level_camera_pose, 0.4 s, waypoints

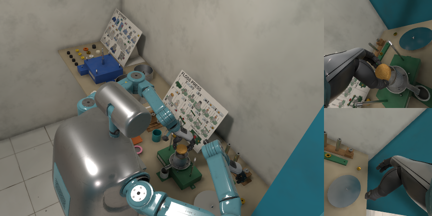R 366 986 658, 0 100 -2, 100 0 5, 80, tips 15 -1 124, 24 94 125, 7 94 125. L 209 1089 896, 0 100 0, -100 0 -4, 50, tips 15 -10 124, 24 -76 125, 6 -75 125. Base. Camera 1264, 7 68 73, 100 -10 0
R592747415500600498600500505080t500500500i500500500m500500500 L552772474500600500400500496050t500500500i500500500m500500500 B500500500

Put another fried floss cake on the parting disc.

L553775474501600500400501497036t500488499i499505499m500507499 B500501500
